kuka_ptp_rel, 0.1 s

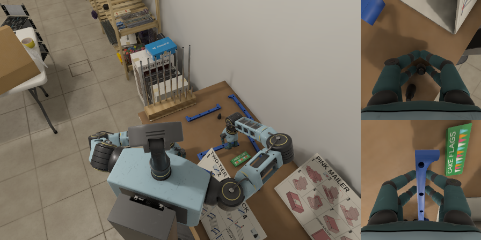R joints 96 37 -123 91 -85 60 9, 497 -195 70, 0 1 -100, -75 -66 0, 12, tips 19 -14 130, 19 14 131, -19 14 131, -19 -14 131. L joints 32 40 -64 114 -116 71 -135, 328 28 33, -13 -45 -88, -96 27 0, 0, tips 19 5 131, 19 -8 131, -19 -16 130, -19 17 131. Torso joints 719. Base. Camera -264 -177 1273, 56 19 -81, 31 -95 -1

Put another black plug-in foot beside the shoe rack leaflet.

R: GRIP(0.0)
L: PTP_REL {A1 0.85, A2 0.22, A3 0.43, A4 1.31, A5 0.94, A6 1.31, A7 0.60}
